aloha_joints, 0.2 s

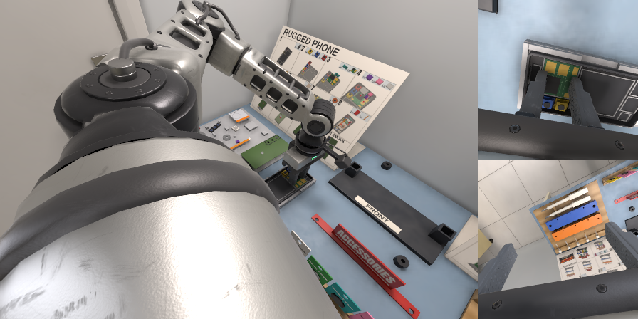R joints 1 131 42 98 -38 115 -143, 273 -297 521, 0 0 -100, 0 100 0, 110. L joints 85 69 -115 112 76 -63 149, 362 323 29, 0 0 -100, -98 -21 0, 28. Torso joints 416. Base. Head 66 49. Camera 71 71 506, 26 60 -76, 92 -40 0
[1.482, 1.210, -2.004, 1.954, 1.325, -1.106, 2.595, 0.26, 0.011, 2.279, 0.741, 1.716, -0.655, 2.006, -2.497, 1.00, 0.416, 0.000, 0.000, 0.000, 1.158, 0.857]

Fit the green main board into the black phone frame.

[1.494, 1.221, -1.996, 1.968, 1.332, -1.124, 2.594, 0.26, 0.012, 2.279, 0.741, 1.715, -0.655, 2.007, -2.498, 1.00, 0.416, 0.000, 0.000, 0.000, 1.156, 0.856]
